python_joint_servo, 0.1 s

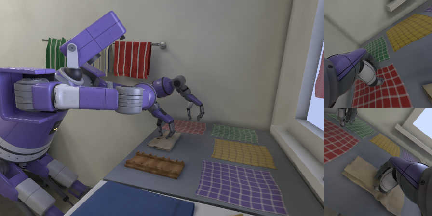R joints 127 -6 -95 90 -126 92 -73, 508 170 809, 0 7 -100, 99 -15 -1, 18, tips 15 31 124, 21 64 126, 4 63 125, -12 64 121. L joints 99 53 -41 83 57 -78 19, 655 354 864, 0 0 -100, -100 -2 0, 30, tips 15 -24 124, 21 -69 126, 4 -69 125, -13 -69 122. Torso joints 260. Base. Camera 593 -818 1157, -11 97 -21, 99 12 6
right.servo_j([2.211, -0.105, -1.652, 1.563, -2.194, 1.600, -1.280])
right.gripper.move(0.018)
right.move_thumb(0.015, 0.031, 0.124)
right.move_index(0.021, 0.064, 0.126)
right.move_middle(0.004, 0.063, 0.125)
right.move_ring(-0.012, 0.064, 0.121)
left.servo_j([1.735, 0.921, -0.721, 1.449, 0.996, -1.361, 0.326])
left.gripper.move(0.030)
left.move_thumb(0.015, -0.024, 0.124)
left.move_index(0.021, -0.069, 0.126)
left.move_middle(0.004, -0.069, 0.125)
left.move_ring(-0.013, -0.069, 0.122)
torso.move(0.260)
base.move(0.000, 0.000, 0.000)

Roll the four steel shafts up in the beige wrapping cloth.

right.servo_j([2.173, -0.096, -1.620, 1.519, -2.232, 1.596, -1.339])
right.gripper.move(0.019)
right.move_thumb(0.015, 0.031, 0.125)
right.move_index(0.021, 0.063, 0.126)
right.move_middle(0.004, 0.066, 0.127)
left.servo_j([1.734, 0.919, -0.722, 1.446, 0.995, -1.360, 0.325])
left.move_middle(0.004, -0.070, 0.125)
left.move_ring(-0.013, -0.070, 0.122)
